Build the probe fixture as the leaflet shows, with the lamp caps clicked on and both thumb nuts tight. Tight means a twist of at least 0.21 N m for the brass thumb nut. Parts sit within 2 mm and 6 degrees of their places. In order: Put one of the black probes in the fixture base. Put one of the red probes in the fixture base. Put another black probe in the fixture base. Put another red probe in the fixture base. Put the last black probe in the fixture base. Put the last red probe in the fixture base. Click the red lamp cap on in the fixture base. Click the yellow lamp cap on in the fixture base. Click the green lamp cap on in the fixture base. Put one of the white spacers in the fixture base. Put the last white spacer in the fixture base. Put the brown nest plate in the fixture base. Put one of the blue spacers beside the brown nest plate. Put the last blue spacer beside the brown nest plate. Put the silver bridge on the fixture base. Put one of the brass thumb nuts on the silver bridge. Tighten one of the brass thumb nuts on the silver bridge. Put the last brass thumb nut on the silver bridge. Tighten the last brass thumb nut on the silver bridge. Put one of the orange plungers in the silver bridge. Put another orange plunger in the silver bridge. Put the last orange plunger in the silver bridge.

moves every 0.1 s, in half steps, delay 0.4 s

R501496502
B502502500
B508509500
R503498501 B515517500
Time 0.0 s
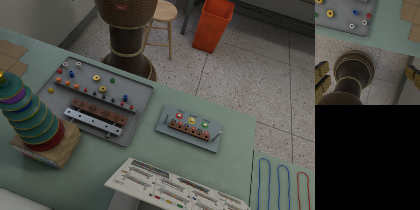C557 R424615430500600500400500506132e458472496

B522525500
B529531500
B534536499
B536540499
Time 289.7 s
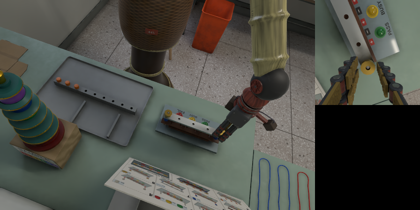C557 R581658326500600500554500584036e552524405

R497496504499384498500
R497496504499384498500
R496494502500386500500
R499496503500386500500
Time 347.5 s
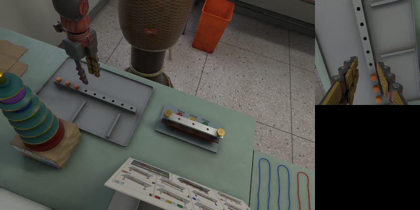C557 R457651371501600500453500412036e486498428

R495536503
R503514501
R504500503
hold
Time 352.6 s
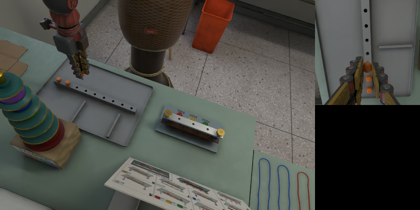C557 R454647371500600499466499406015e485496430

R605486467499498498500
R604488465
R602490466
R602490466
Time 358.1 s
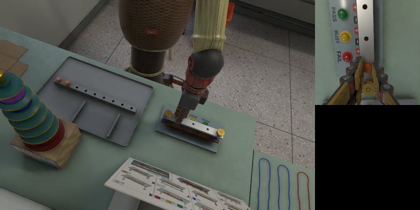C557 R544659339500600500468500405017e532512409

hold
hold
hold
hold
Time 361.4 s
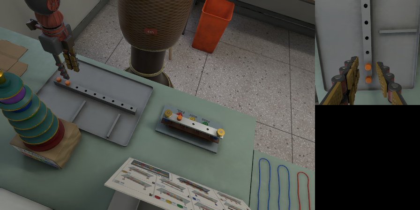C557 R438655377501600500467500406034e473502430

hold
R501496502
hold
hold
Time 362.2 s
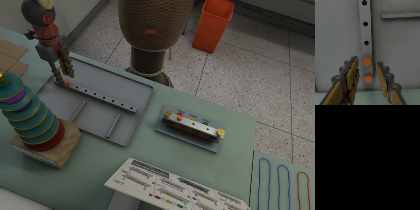C557 R432666379500600500466500406034e468511428

hold
hold
R501504502
R503514501
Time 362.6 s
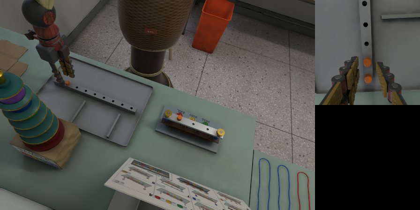C557 R433666379500600500466500406034e468511428

R503520501
R503522501
R504516503
R504510503
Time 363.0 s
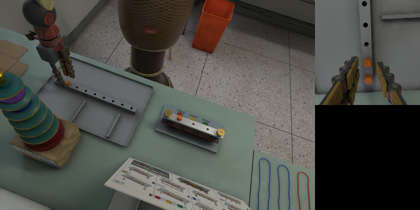C557 R433667379500600500466500406034e468511427

R501502502
hold
R501496502
hold
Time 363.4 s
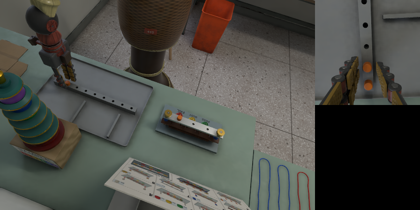C557 R433672378500600500466500406034e467515425

R503496501500500500466
hold
hold
hold
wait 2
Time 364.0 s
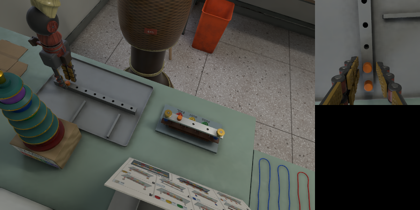C557 R433673379500600500466500406034e467515425

hold
hold
hold
hold
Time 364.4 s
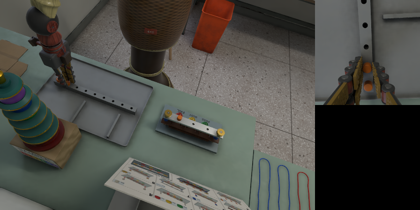C557 R433673378500600500466500406017e467515425

R501476502
R502452504
R507428501
R517414498
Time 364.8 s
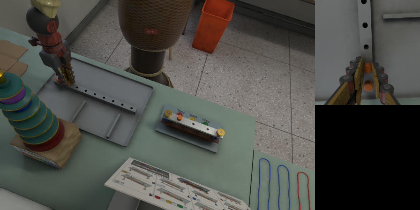C557 R433673378500600500466500406016e467515425

R537412489
R560422482
R582438475
R592450469
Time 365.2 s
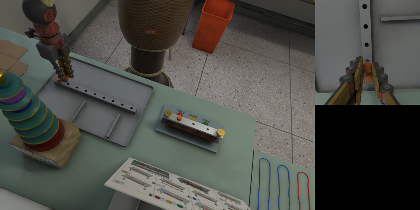C557 R434662378500600499466499406016e469509428

R597462469
R599468468
R601476469
R603480468
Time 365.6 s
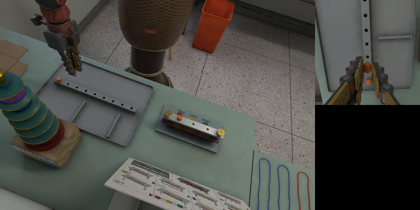C557 R450645373499600500466499406016e483495432

R605486467501498497500
R605490467
R605492467
R605492467
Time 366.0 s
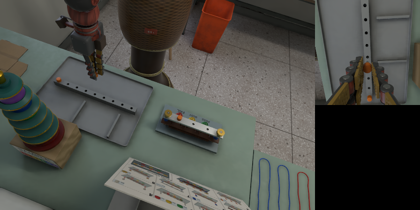C557 R472640365499600500466500406016e495492430

R602492466
R602492466
R603494468
R602494466499498498500
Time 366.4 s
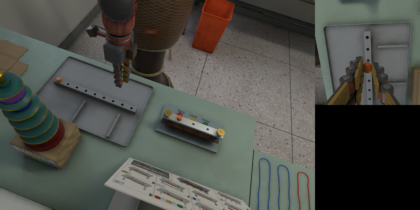C557 R492639358500600500467500406016e504492428

R600494467
R602494466
R601498469
R600502467
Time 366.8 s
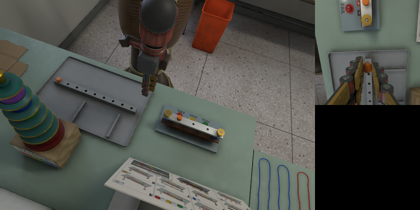C557 R514638350500600500467500406016e515493424

R599512468
R594522468
R576538476
R554548483
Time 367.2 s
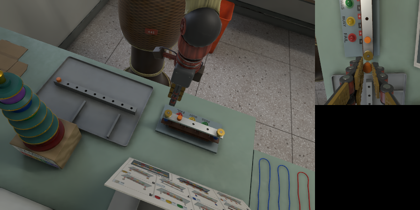C557 R536637342499600501468500405016e526496420

R528546492
R506536499
R497518504
hold
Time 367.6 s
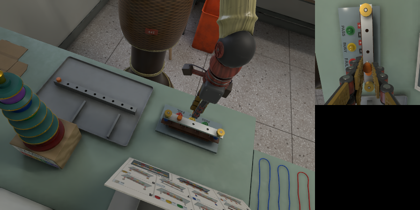C557 R555644335500600501468501405016e536505414

hold
hold
R498498501
hold
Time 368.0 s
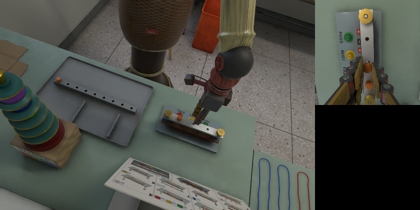C557 R558651334500600500468500405016e539511410

R496496502
R495496503
R495496503
hold
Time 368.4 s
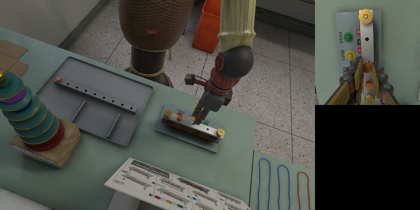C557 R558651334500600500468500405016e539511410

hold
hold
R496500502
R495504503
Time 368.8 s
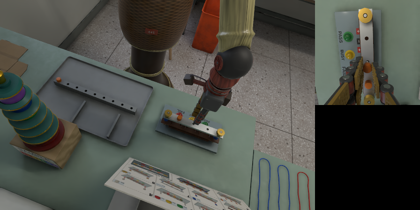C557 R557651334500600500468500405016e539511410

R495504503
R497502504
R497500504
R497500504
R498500501
R498502501
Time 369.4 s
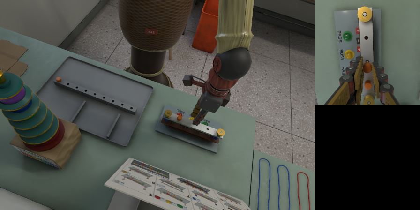C557 R557652334500600500468500405016e538511410

hold
R497500504
R497502504
R499506503
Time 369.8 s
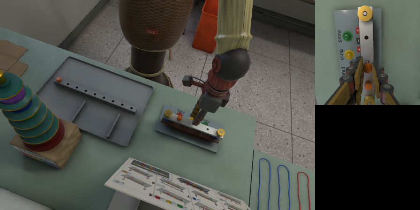C557 R557653334500600500468500405016e539512409

R499508503
R498508501
R496506502
R497506504
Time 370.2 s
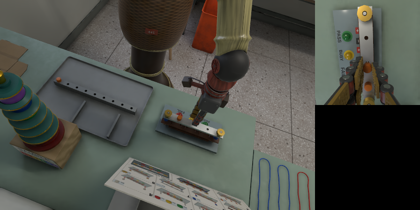C557 R557654334500600500468500405016e539512409

R499506503
R499508503
R498506501
hold
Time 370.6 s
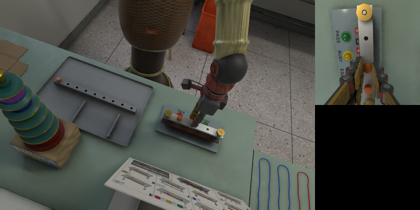C557 R557657334500600500468500405016e539514408

hold
hold
hold
R497496504500500500518
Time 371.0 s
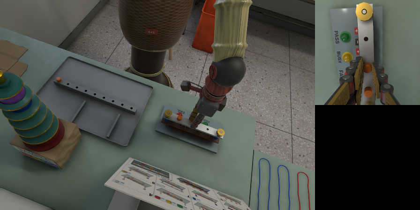C557 R557659334500600500468500405016e539516407

hold
hold
hold
hold
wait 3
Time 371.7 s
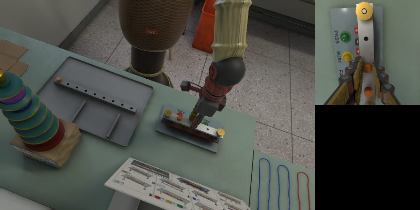C557 R557659334500600500468500405021e539515407

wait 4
R497484504
R497464504
R487446505
R465438512
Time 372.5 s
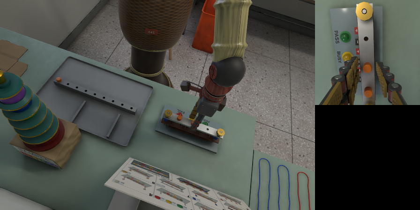C557 R557659334500600500468500405034e539515407

R440446523
R417458531
R402472534
R396484535
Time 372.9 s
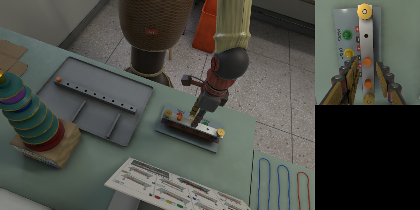C557 R555651335500600500468500405034e538511410

R395494537
R395500537
R395500537
R396502539
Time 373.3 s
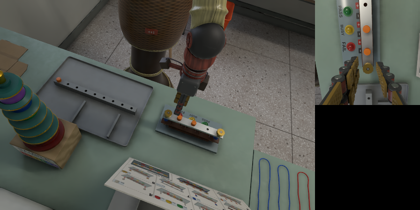C557 R537644341501600499468500405034e529501416

R395502537
R395502537
R395502537
R395502537
